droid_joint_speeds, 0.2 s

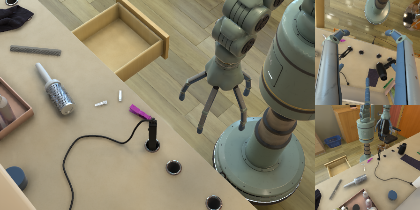R joints -39 9 4 21 -7 24 -52, 399 253 1208, 0 0 -100, 0 100 0, 174, tips 0 -93 192, 88 -29 192, 55 75 192, -55 75 192, -88 -29 192. Torso joints 310. Camera 639 847 2222, -7 -51 -86, -100 10 2

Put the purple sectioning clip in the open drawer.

[0.19, 0.03, 0.07, -0.16, -0.10, 0.18, -0.12, 0.14, 0.000, 0.015, 0.001, -0.029, 0.006, 0.002, -0.015, -0.028, 0.002, 0.015, -0.028, 0.002, 0.029, 0.006, 0.002, 0.000]
